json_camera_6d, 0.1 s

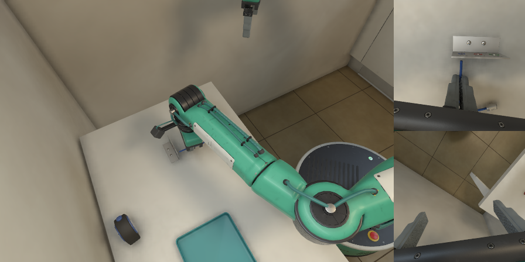R 167 -342 793, 7 55 84, -31 81 -50, 110. L -23 48 796, 0 56 83, -31 -78 53, 3. Camera 718, -7 -55 -83
{"right": {"position": [0.167, -0.342, 0.793], "rotation": [0.948, 0.224, -0.226, -0.310, 0.808, -0.501], "gripper": 0.110}, "left": {"position": [-0.023, 0.048, 0.796], "rotation": [-0.949, 0.260, -0.177, -0.314, -0.785, 0.534], "gripper": 0.003}}

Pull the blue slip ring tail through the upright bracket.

{"right": {"position": [0.167, -0.342, 0.793], "rotation": [0.948, 0.225, -0.225, -0.310, 0.807, -0.502], "gripper": 0.110}, "left": {"position": [-0.027, 0.049, 0.795], "rotation": [-0.946, 0.265, -0.184, -0.323, -0.782, 0.534], "gripper": 0.000}}
